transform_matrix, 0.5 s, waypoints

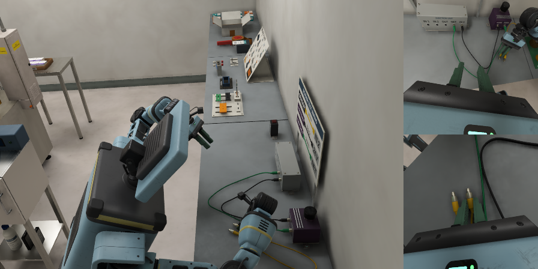R 486 28 16, -38 33 -86, 65 76 0, 13. L 407 305 254, 60 -31 -74, -46 -89 0, 32. Base. Camera 301 -937 1163, 5 82 -57, 99 -12 -9
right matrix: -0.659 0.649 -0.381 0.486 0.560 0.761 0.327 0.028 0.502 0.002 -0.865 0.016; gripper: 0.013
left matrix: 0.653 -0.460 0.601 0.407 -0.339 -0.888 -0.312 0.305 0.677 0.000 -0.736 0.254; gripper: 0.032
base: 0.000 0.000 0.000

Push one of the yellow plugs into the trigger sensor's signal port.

right matrix: -0.415 0.878 -0.239 0.494 0.756 0.479 0.445 0.025 0.505 0.004 -0.863 0.065; gripper: 0.000
left matrix: 0.653 -0.460 0.601 0.408 -0.339 -0.888 -0.312 0.305 0.677 0.000 -0.736 0.254
